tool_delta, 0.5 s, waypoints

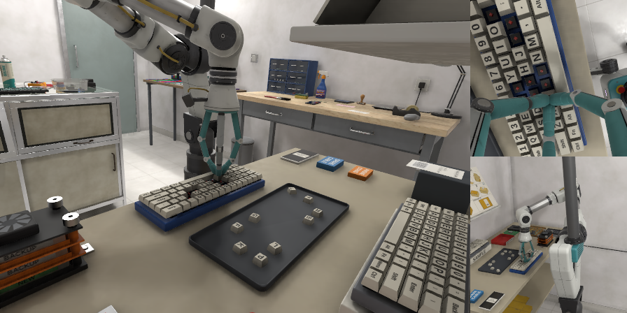R -22 253 622, 0 100 -1, -3 1 100, 0, tips 0 -5 199, 6 4 199, -6 4 199. Base. Camera 300, 2 33 95, 100 -7 0

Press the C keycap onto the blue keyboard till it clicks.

R499497493499500500500t500499500i501500500m499500500 B500500500
